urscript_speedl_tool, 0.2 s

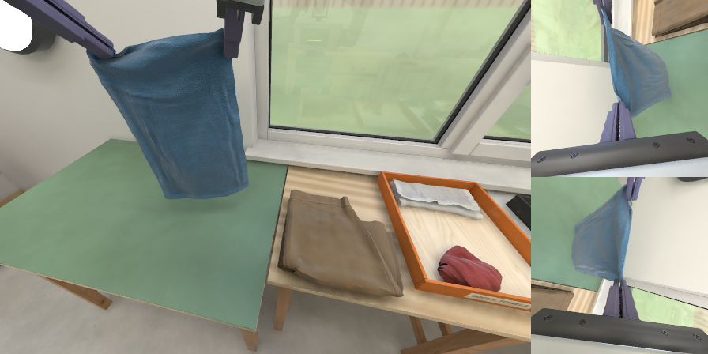R -58 47 390, -24 69 68, -3 -70 71, 3. L -271 46 378, 18 69 70, 3 71 -70, 3. Base. Head 0 41. Camera 529, 0 66 75, 100 0 0

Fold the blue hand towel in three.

speedl(in_tool([0.000, 0.000, 0.000, 0.00, 0.00, 0.00]), a=5) # right
rq_move(255) # right
speedl(in_tool([0.001, -0.003, 0.004, 0.00, 0.00, 0.00]), a=5) # left
rq_move(255) # left
set_base([0.000, 0.000, 0.48])
set_head([0.00, 0.00])
